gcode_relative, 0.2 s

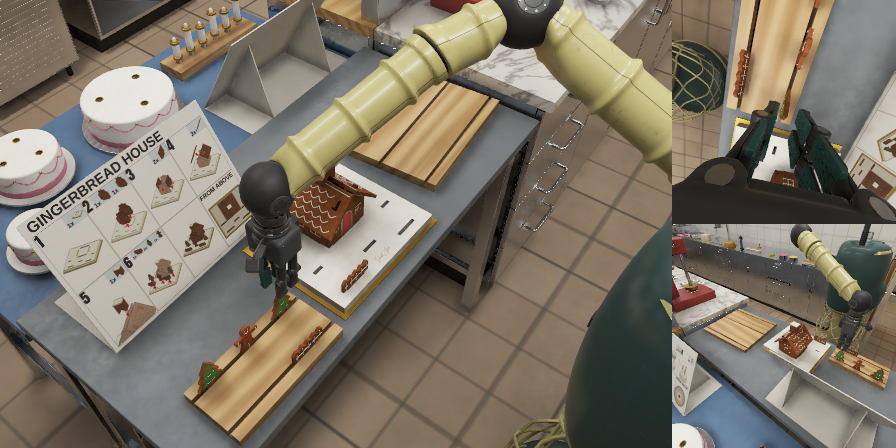R 646 307 136, 0 0 -100, 99 15 0, 24. Camera 65 692 1082, 48 -44 -76, -68 -73 -1

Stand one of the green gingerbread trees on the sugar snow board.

G91 G1 X0.5 Y0.4 Z-7.4
